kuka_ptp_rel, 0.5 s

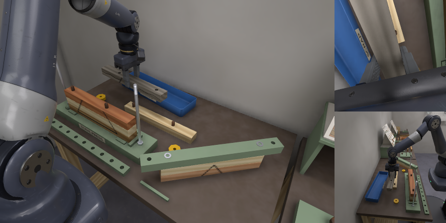R joints -19 41 77 0 62 111, 534 162 936, 0 0 -100, -100 4 0, 40. Torso joints 499. Base. Camera 26 -363 1363, 64 45 -62, 58 -81 2

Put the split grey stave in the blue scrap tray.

PTP_REL {A1 4.26, A2 19.19, A3 -28.38, A4 -0.14, A5 9.08, A6 -2.03}
GRIP(29.8)
